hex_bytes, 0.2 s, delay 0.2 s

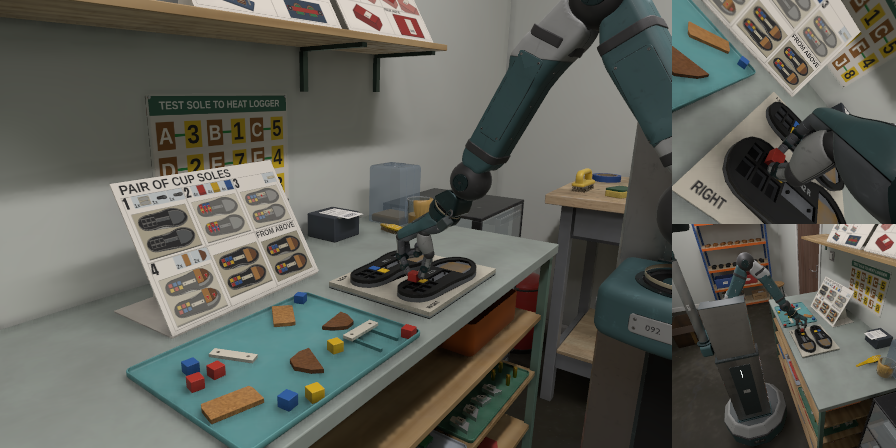R 166 364 995, 5 100 6, -77 0 64, 7, tips 15 31 124, 16 62 125, 6 45 63. Base. Camera 422, 0 25 97, 100 0 0

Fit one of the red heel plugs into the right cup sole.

8037FA8157EC83483BFFF800800800800800800800800800800800800
